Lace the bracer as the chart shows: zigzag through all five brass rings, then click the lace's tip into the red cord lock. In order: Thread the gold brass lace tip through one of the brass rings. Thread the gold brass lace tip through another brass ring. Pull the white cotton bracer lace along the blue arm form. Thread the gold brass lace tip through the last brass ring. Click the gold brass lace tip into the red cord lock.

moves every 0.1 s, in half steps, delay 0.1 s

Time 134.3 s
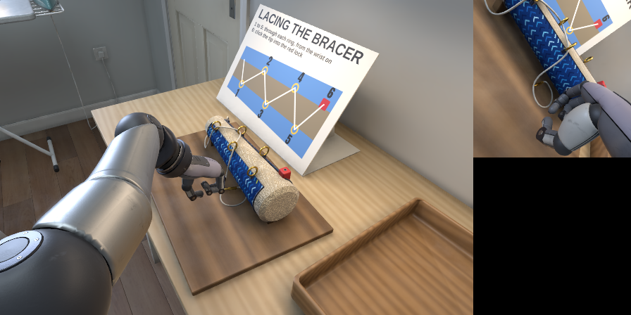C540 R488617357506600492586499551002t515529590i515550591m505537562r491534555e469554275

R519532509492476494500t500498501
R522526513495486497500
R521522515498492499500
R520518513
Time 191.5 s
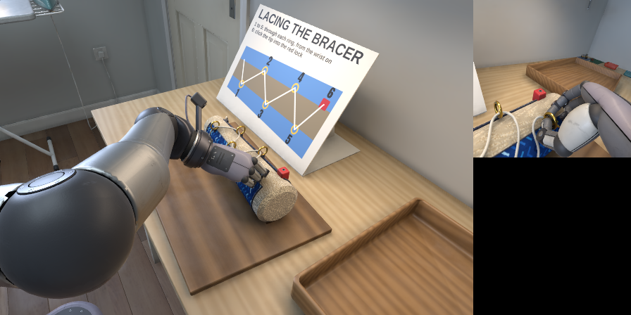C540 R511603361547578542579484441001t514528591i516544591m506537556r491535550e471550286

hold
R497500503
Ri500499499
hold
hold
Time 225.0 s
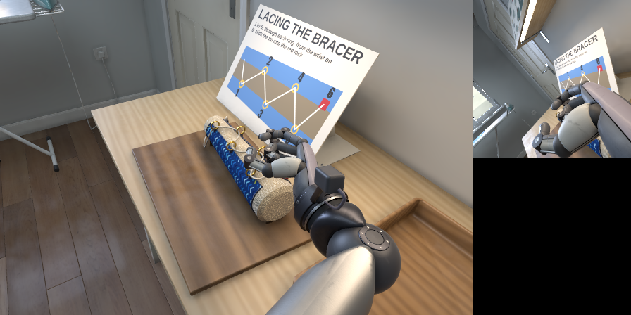C540 R506568337412498548548500588014t514521591i514559592m505536562r492534555e478567248

R493494496
hold
hold
hold
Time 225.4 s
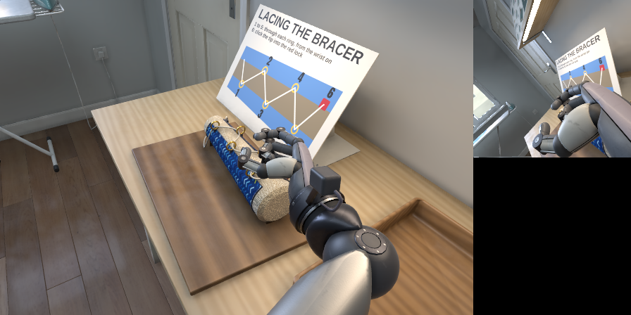C540 R505567336412498547547500588014t514521591i514559592m505536562r492534555e477568246

hold
hold
hold
hold
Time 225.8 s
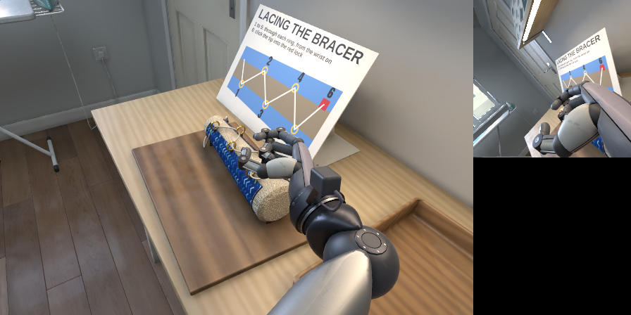C540 R505567336412498547547500588014t514521591i514559592m505536562r492534555e477568246

hold
hold
hold
hold
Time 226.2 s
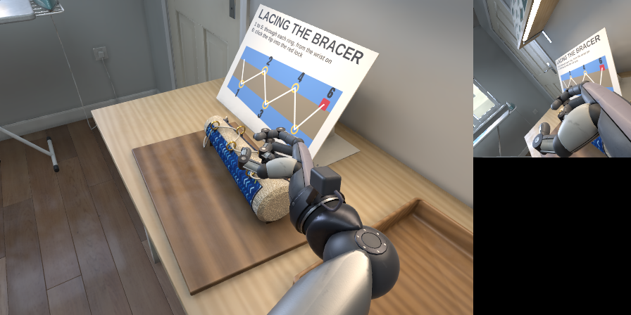C540 R505567336412498547547500588014t514521591i514559592m505536562r492534555e477568246

done
